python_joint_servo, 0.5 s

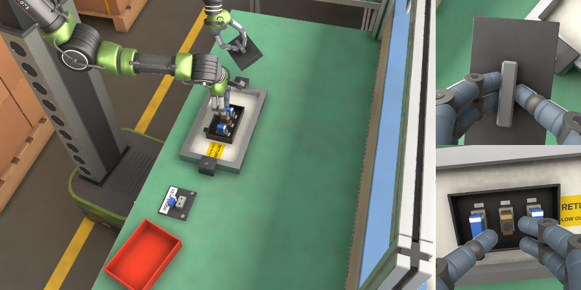R joints -21 19 67 37 -72 93, 564 26 96, 14 -2 -99, 13 -99 3, 20, tips 0 -19 146, 12 18 147, -12 18 147. L joints 14 -8 106 23 -94 24, 506 271 149, 64 8 -76, -54 -67 -52, 8, tips 0 12 145, 12 -13 146, -12 -13 146. Torso joints 836. Camera 987 -782 1114, -30 52 -80, 90 44 -5
right.servo_j([-0.370, 0.325, 1.170, 0.649, -1.260, 1.625])
right.gripper.move(0.020)
right.move_thumb(0.000, -0.019, 0.146)
right.move_index(0.012, 0.018, 0.147)
right.move_middle(-0.012, 0.018, 0.147)
left.servo_j([0.244, -0.144, 1.843, 0.406, -1.634, 0.415])
left.gripper.move(0.008)
left.move_thumb(0.000, 0.012, 0.145)
left.move_index(0.012, -0.013, 0.146)
left.move_middle(-0.012, -0.013, 0.146)
torso.move(0.836)

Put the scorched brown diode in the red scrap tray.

right.servo_j([-0.374, 0.337, 1.149, 0.652, -1.260, 1.630])
left.servo_j([0.243, -0.144, 1.841, 0.407, -1.633, 0.414])
left.gripper.move(0.000)
left.move_thumb(0.000, -0.010, 0.133)
left.move_index(0.012, 0.005, 0.138)
left.move_middle(-0.012, 0.005, 0.138)
